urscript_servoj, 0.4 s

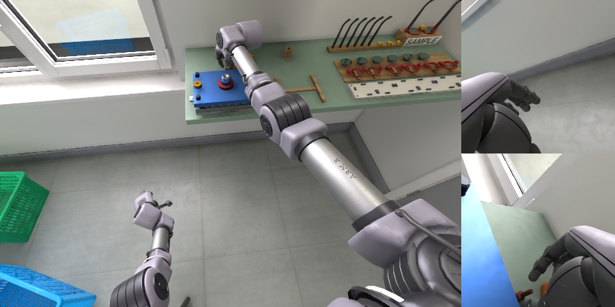R joints 71 16 26 11 -55 -22, 773 -466 856, 11 -16 -98, 99 7 10, 11, tips 15 28 124, 22 65 126, 5 44 74, -11 40 67, -27 38 60. L joints 41 -14 3 -64 -15 64, 616 79 478, 0 0 -100, -100 0 0, 96, tips 15 12 123, 26 -105 124, 5 -106 125, -16 -106 122, -40 -102 103. Torso joints 288. Base. Camera 212 -41 1384, 39 -31 -87, -62 -78 0
servoj([1.2438, 0.2768, 0.4550, 0.1966, -0.9538, -0.3922]) # right
rq_move(225) # right
set_thumb([0.015, 0.028, 0.124]) # right
set_index([0.022, 0.065, 0.126]) # right
set_middle([0.005, 0.044, 0.074]) # right
set_ring([-0.011, 0.040, 0.067]) # right
set_little([-0.027, 0.038, 0.060]) # right
servoj([0.7098, -0.2415, 0.0545, -1.1166, -0.2683, 1.1180]) # left
rq_move(0) # left
set_thumb([0.015, 0.012, 0.123]) # left
set_index([0.026, -0.105, 0.124]) # left
set_middle([0.005, -0.106, 0.125]) # left
set_ring([-0.016, -0.106, 0.122]) # left
set_little([-0.040, -0.102, 0.103]) # left
set_torso([0.288])
set_base([0.000, 0.000, 0.0000])

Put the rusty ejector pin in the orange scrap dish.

servoj([1.2414, 0.2767, 0.4591, 0.1961, -0.9548, -0.3913]) # right
rq_move(246) # right
set_thumb([0.015, 0.033, 0.125]) # right
set_index([0.022, 0.059, 0.126]) # right
set_base([0.000, 0.000, 0.0002])
